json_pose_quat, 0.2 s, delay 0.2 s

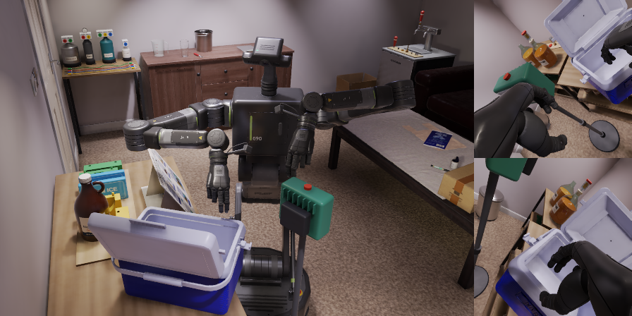R 408 -151 1020, 9 1 -100, 99 9 9, 42, tips 15 19 124, 24 75 125, 6 75 125, -10 41 66, -21 39 59. L 370 81 1145, 2 -1 -100, -95 31 -3, 46, tips 15 -16 125, 24 -77 125, 6 -77 125, -10 -40 66, -22 -39 60. Base. Camera 1500 -56 1817, -87 -4 -49, -5 100 0
{"right": {"position": [0.408, -0.151, 1.020], "rotation": [0.031, 0.675, 0.737, 0.035], "gripper": 0.042, "thumb": [0.015, 0.019, 0.124], "index": [0.024, 0.075, 0.125], "middle": [0.006, 0.075, 0.125], "ring": [-0.010, 0.041, 0.066], "little": [-0.021, 0.039, 0.059]}, "left": {"position": [0.370, 0.081, 1.145], "rotation": [0.007, -0.587, 0.810, -0.011], "gripper": 0.046, "thumb": [0.015, -0.016, 0.125], "index": [0.024, -0.077, 0.125], "middle": [0.006, -0.077, 0.125], "ring": [-0.010, -0.040, 0.066], "little": [-0.022, -0.039, 0.060]}, "base": [0.000, 0.000, 0.000]}

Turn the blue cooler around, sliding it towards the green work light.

{"right": {"position": [0.422, -0.193, 1.107], "rotation": [-0.019, 0.679, 0.733, -0.019], "thumb": [0.015, 0.018, 0.124], "ring": [-0.010, 0.041, 0.065]}, "left": {"position": [0.397, 0.012, 1.121], "rotation": [0.019, -0.673, 0.739, -0.022], "ring": [-0.010, -0.040, 0.067], "little": [-0.021, -0.038, 0.059]}}
